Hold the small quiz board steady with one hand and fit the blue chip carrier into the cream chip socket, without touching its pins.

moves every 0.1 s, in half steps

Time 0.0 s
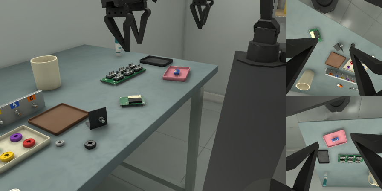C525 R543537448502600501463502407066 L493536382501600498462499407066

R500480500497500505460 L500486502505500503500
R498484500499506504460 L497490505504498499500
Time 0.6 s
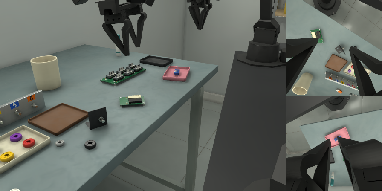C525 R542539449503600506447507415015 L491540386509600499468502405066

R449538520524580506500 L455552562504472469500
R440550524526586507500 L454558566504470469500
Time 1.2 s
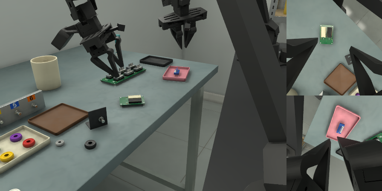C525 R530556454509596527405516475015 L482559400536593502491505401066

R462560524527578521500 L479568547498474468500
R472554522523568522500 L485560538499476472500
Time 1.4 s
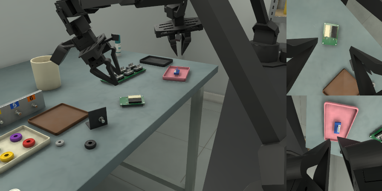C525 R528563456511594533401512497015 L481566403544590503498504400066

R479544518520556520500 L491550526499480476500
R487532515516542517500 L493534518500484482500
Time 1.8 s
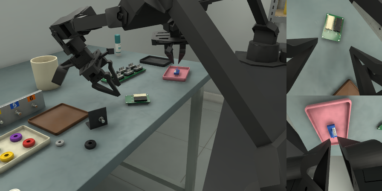C525 R526569458512592539402504521015 L481574405554584504507501400066

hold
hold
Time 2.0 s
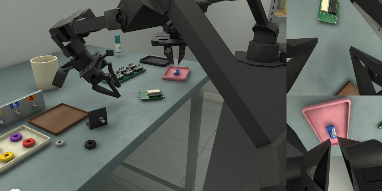C525 R526570458512591539403503523015 L481575405554584505507501400066

hold
L493480507
R496488503503502504500 L498470511505496503500
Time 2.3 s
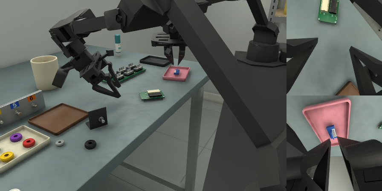C525 R526570458512591539403503523015 L481575405554584505507501400066

R498486500505502503500 L509456515505494503500
R501484496509502504500 L534446530507490505500
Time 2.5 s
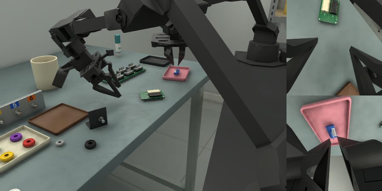C525 R527571459513590541403503524015 L482575406555584505510500400066

R502480487509500506500 L562440545511490506500
R503480483509500506500 L582450553512490508500
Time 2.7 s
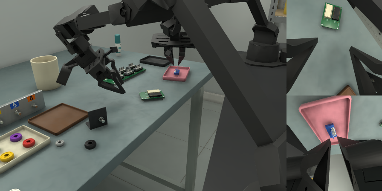C525 R527571458513589544403502524015 L486573408554584508513501401066

R503484483509500504500 L584472553512492508500
R500486488507500505500 L561488539509492506500
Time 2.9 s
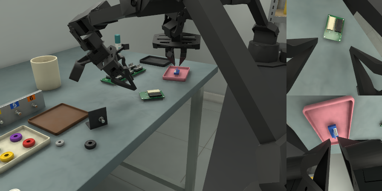C525 R528571457513587547403502524015 L493573412553584510515502401066

R497486495505500505500 L535492524
L513484512
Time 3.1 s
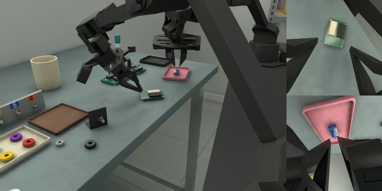C525 R528571457513586549403501524015 L495575414552585511516503401066

hold
hold
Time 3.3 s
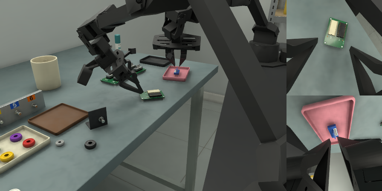C525 R528571458513586549403501524015 L495576413552585511517503401066

hold
L502468508
R495482495 L504472507
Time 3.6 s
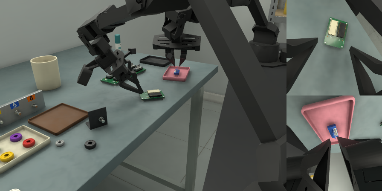C525 R528571458513586549403501524015 L496576413552585511517503401066

R496482499497502507500 L508480509506500501500
R495482503495502507500 L510486508
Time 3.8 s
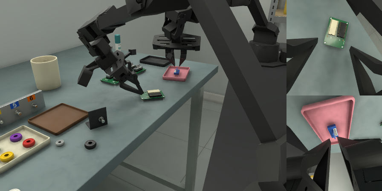C525 R528571458512586549403500524015 L496577414552584512517503402066

R495484507 L514494507504502499500
R496484511 L515504505504502499500
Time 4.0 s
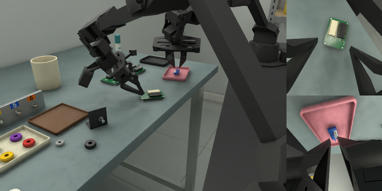C525 R528573458513586549403501523015 L496578414553584512518503402066

R496478513493502507500 L517510505
R494476511 L515514505
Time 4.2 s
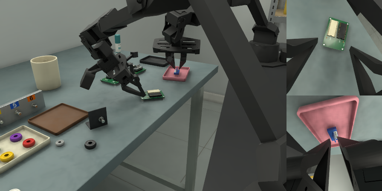C525 R528574459513586549403501523015 L497579413553584512517503402066

R494474509 L513514506
R493474507 L509512504
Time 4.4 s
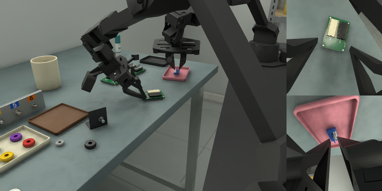C525 R528575459513587548403501524015 L498581413553584512517503402066

R495472505 L507508505
L505504505
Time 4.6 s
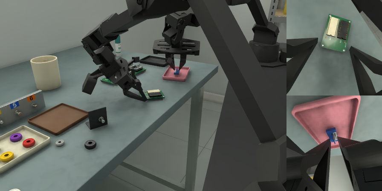C525 R528576460513587548403501524015 L498583413553584512517503402066

R495468503
hold
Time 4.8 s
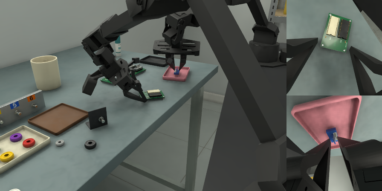C525 R528576460513587548403501523015 L498583413553584512517503402066

hold
hold
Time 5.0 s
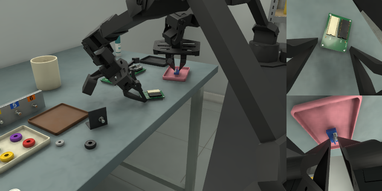C525 R528576460513587548403501523015 L498583413553584512517503402066

R492464502495502507485 L505492505502502500460
L505492505502502500460
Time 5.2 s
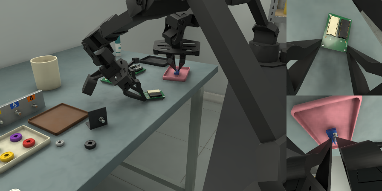C525 R528576460513587548403501523002 L498583413553584511517503402049

L505492507504502499460
L504492507504502499490
L504492507504500499490
L504492507502500500490
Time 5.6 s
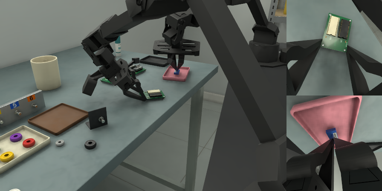C525 R528576460513587548403501524001 L498583413553584512517503402049

R494462499
R491450498
R491436494493496507500
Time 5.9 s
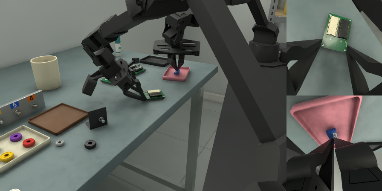C525 R528576460513586549403501524001 L498583413553584512517503402049

R482418481485476505500 L502490508502500502500
R475408466476452503500
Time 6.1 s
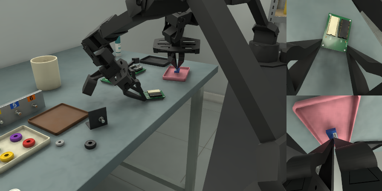C525 R528574460513587548402503521001 L498583413553584512517503402049

R466406450468432502500 L499490506
R463412436466420503500
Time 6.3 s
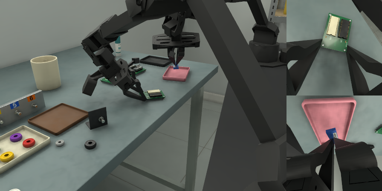C525 R526570458508589544400507504001 L498583413553584512517503402049

R461420424466414505500
R460426420469410508500
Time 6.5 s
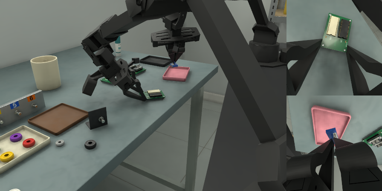C525 R523567453500593538402509480001 L498583413553584512517503402049

R461432418472410512500
R461438418474408515500 L497490507
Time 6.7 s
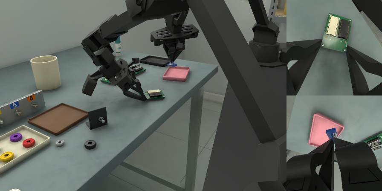C525 R520565447492595531411507456001 L498583413553584512517503402049

R462440420479408518500 L497488507503500504500
R462442420482408522500
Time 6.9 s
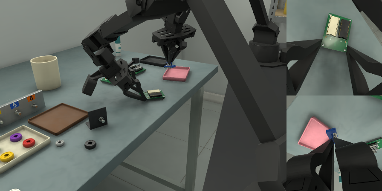C525 R518565442484596523425504434001 L498583413553584512517503402049

R462444420485410525500 L495488505
R462448420489410527500
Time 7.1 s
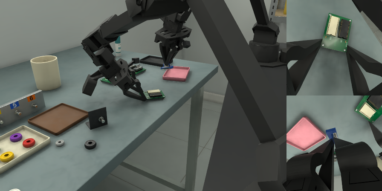C525 R515564436476596515444499417001 L498583413553584512517503402049

R464456421494410530500
R466462421498410533500
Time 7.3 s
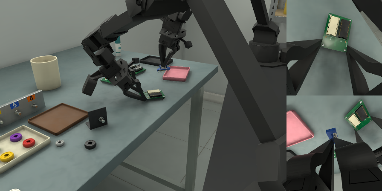C525 R511563430468594507467495406001 L498583413553584511517503402049

R467472425501416535500 L493488505
R470476429503424534500 L493488504
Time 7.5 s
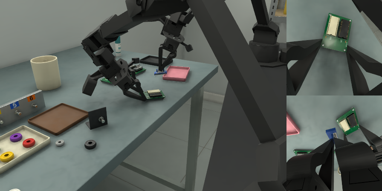C525 R509565424460592499491495400001 L498583413553584511517503402049

R472486438502442530500
R476498450501458524500
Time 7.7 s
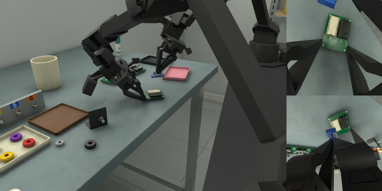C525 R507564419454588492510496401001 L498583413553584511517503402049

R483512465 L491488504503500505500
R489516478500486508500
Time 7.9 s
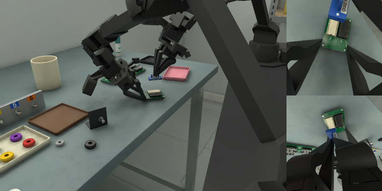C525 R505566416451586488518497402001 L498583413553584511517503402049

hold
R498494492499496504500
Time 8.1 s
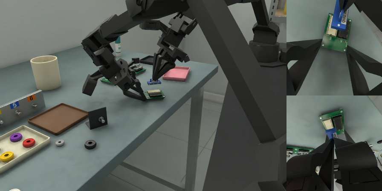C525 R504568416451586488520498402001 L498583413553584511517503402049

R499486494
hold
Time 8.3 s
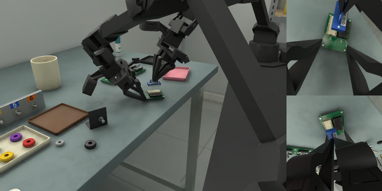C525 R504569416450586488521498402001 L498583413553584511517503402049

hold
R499484496
R498484498
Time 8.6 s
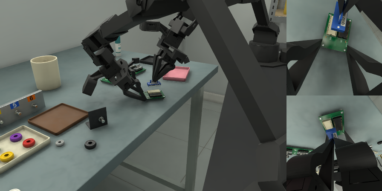C525 R504569416450586488521498402001 L498583413553584511517503402049

R497482505496502503500 L491486504
R496480509496504503500
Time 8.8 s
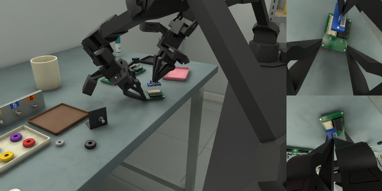C525 R504570416451586488521498402001 L498583413553584511517502402049

R494480513496506503500 L491486504503500504500
R491478514
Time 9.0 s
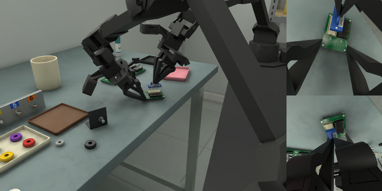C525 R505571416451587489520498402001 L498583413553584511517502402049

R491476514
R490474510495504507500
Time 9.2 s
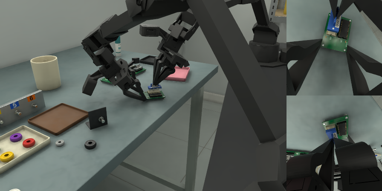C525 R505573417452587489519499402001 L498583413553584511517502401049

R491468506 L493486504
hold
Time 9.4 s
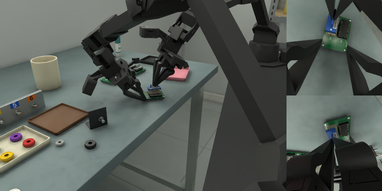C525 R504573418451587490518499402001 L498583413553584511517502401049

R493464504495502505500
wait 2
R494462501
R494460499 L492488502
R495458495
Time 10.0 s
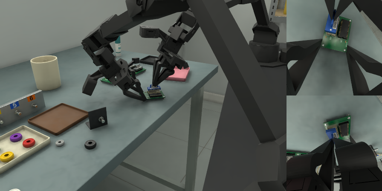C525 R504573418451587490518498402001 L498583413553584511517502401049

R496456491495500505500
R496456489493500507500
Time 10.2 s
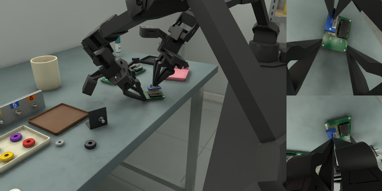C525 R505573418452587490518499402001 L498583413553584511517502401049

R495456485
hold
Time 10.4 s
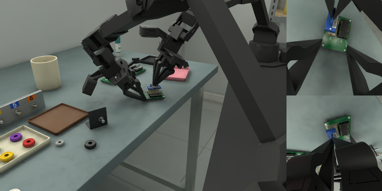C525 R505573418451587490518499402001 L498583413553584511517502401049

hold
R496462489491500508500
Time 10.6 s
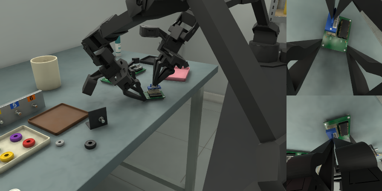C525 R505573418451587490518498402001 L498583413553584511517502401049

R494466491
R496472493
